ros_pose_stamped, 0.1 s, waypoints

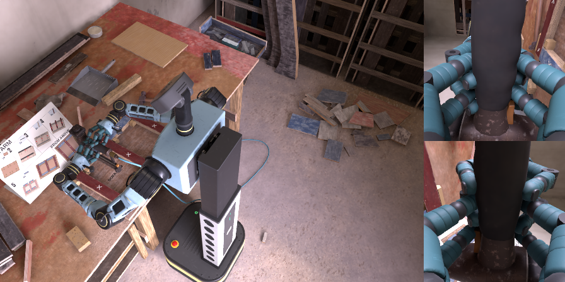R 534 109 1010, 0 98 -19, 0 19 98, 32, tips 19 -21 129, 19 27 131, -19 27 130, -19 -27 130. L 517 113 1014, 4 -100 2, -7 -3 -100, 33, tips 18 25 130, 19 -24 130, -19 -24 130, -19 22 130. Base. Camera -473 649 2382, 31 -50 -81, -85 -52 -1
right_pose: {position: {x: 0.5338, y: 0.1095, z: 1.0099}, orientation: {x: -0.001, y: 0.771, z: 0.637, w: 0.001}}
right_gripper: {position: 0.0320}
right_thumb: {thumb_x: 0.0191, thumb_y: -0.0208, thumb_z: 0.1285}
right_index: {index_x: 0.0186, index_y: 0.0274, index_z: 0.1310}
right_middle: {middle_x: -0.0186, middle_y: 0.0268, middle_z: 0.1305}
right_ring: {ring_x: -0.0186, ring_y: -0.0271, ring_z: 0.1303}
left_pose: {position: {x: 0.5169, y: 0.1133, z: 1.0136}, orientation: {x: 0.041, y: -0.697, z: 0.716, w: 0.011}}
left_gripper: {position: 0.0326}
left_thumb: {thumb_x: 0.0178, thumb_y: 0.0247, thumb_z: 0.1302}
left_index: {index_x: 0.0186, index_y: -0.0240, index_z: 0.1302}
left_middle: {middle_x: -0.0186, middle_y: -0.0239, middle_z: 0.1301}
left_ring: {ring_x: -0.0186, ring_y: 0.0223, ring_z: 0.1297}
base: {forward: 0.0000, left: 0.0000, turn_left: 0.000}

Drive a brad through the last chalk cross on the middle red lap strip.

right_pose: {position: {x: 0.5356, y: 0.1083, z: 1.0125}, orientation: {x: 0.003, y: 0.773, z: 0.635, w: 0.000}}
right_gripper: {position: 0.0187}
right_thumb: {thumb_x: 0.0191, thumb_y: -0.0183, thumb_z: 0.1280}
right_index: {index_x: 0.0186, index_y: 0.0205, index_z: 0.1290}
right_middle: {middle_x: -0.0186, middle_y: 0.0203, middle_z: 0.1285}
right_ring: {ring_x: -0.0186, ring_y: -0.0217, ring_z: 0.1283}
left_pose: {position: {x: 0.5182, y: 0.1141, z: 1.0182}, orientation: {x: 0.037, y: -0.700, z: 0.713, w: 0.007}}
left_gripper: {position: 0.0176}
left_thumb: {thumb_x: 0.0185, thumb_y: -0.0081, thumb_z: 0.1151}
left_index: {index_x: 0.0176, index_y: 0.0210, index_z: 0.1022}
left_middle: {middle_x: -0.0196, middle_y: 0.0250, middle_z: 0.0951}
left_ring: {ring_x: -0.0196, ring_y: -0.0237, ring_z: 0.0979}
base: {forward: -0.0004, left: 0.0000, turn_left: 0.000}
